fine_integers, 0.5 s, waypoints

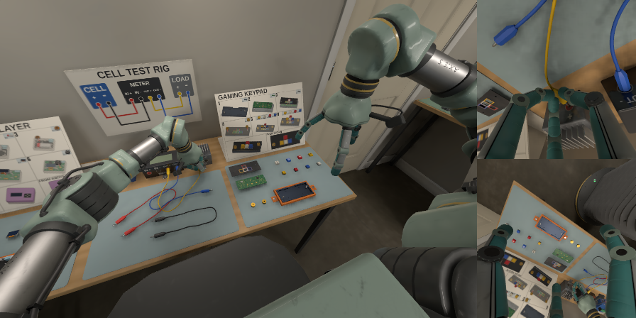R 335 -381 284, 0 0 -100, 0 100 0, 142, tips 0 -82 147, 71 41 147, -71 41 147. L 626 -60 36, 14 -22 -97, 20 96 -19, 5, tips 0 12 146, 7 -8 144, -4 -8 144. Base. Camera 101 -33 590, 65 -26 -71, -37 -93 0
33501,-38145,28437,0,-31396,-32,14210,0,-8182,14668,7069,4080,14675,-7070,4080,14674,62606,-5975,3620,2717,29556,-3090,499,0,1180,14573,673,-807,14417,-444,-803,14395,0,0,0

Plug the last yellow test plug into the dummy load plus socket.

33542,-38203,28382,10,-31407,-21,14210,0,-8180,14669,7068,4079,14675,-7068,4079,14675,63296,-6024,3680,2775,29515,-3085,1684,0,-1220,13074,-1823,1092,12118,1863,1097,12193,-20,3,2
